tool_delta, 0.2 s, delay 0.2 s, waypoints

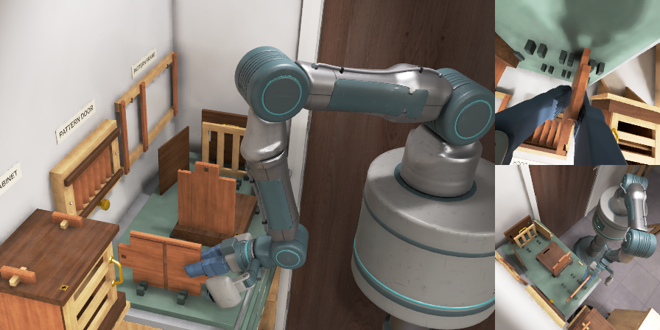R -84 867 959, -84 50 21, -24 0 -97, 12. Base. Camera 967, 2 52 85, 100 -5 0

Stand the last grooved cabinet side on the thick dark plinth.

R495500498500501500489 B500500500
